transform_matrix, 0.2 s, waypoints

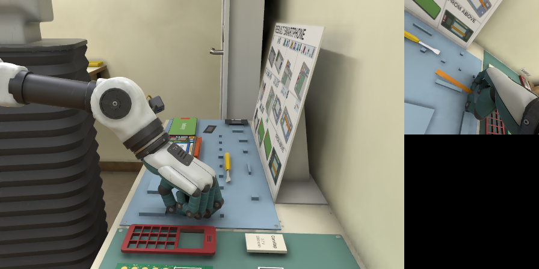R 419 -568 818, 0 -1 -100, 94 -35 0, 1, tips 18 34 106, 19 57 107, 7 44 68, -9 40 60, -21 40 54. Base. Camera 375 -1029 1132, 12 93 -34, 99 -13 0
matrix: 0.349 0.937 0.002 0.419 0.937 -0.349 -0.008 -0.568 -0.007 0.004 -1.000 0.818; gripper: 0.001; thumb: 0.018 0.034 0.106; index: 0.019 0.057 0.107; middle: 0.007 0.044 0.068; ring: -0.009 0.040 0.060; little: -0.021 0.040 0.054
base: 0.000 0.000 0.000

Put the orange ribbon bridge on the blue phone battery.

matrix: 0.349 0.937 0.001 0.419 0.937 -0.349 -0.008 -0.567 -0.007 0.003 -1.000 0.827; gripper: 0.000; thumb: 0.018 0.036 0.105; index: 0.020 0.054 0.106; middle: 0.007 0.045 0.066; ring: -0.010 0.041 0.059
